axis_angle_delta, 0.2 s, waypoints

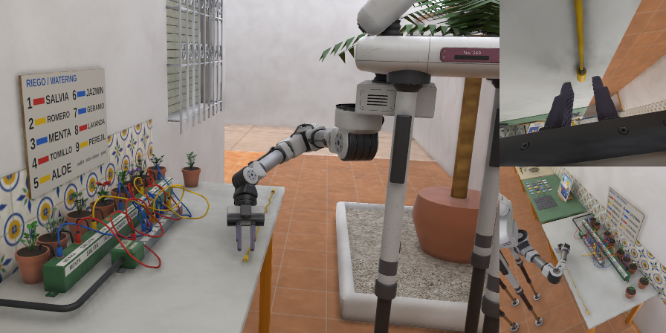R 513 179 36, -26 66 -71, -94 -35 1, 26. Base. Camera 89 1435 592, 31 -92 -23, -95 -32 2

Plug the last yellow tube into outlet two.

position: -0.4 0.9 -1.5; rotation: -0.06 -0.76 -0.65 0.1
base: 0.0 0.0 0.0
